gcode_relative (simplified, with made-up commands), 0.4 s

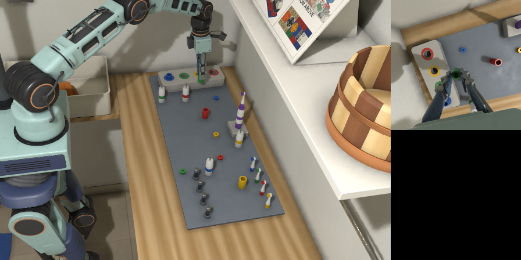R 602 388 118, 9 0 -100, 0 -100 0, 24. Base. Camera 204 -951 1132, 20 69 -69, 97 -22 6

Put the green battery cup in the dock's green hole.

G91 G1 X-38.9 Y61.2 Z-2.0 A0.0 B0.0 C0.0 S17.6
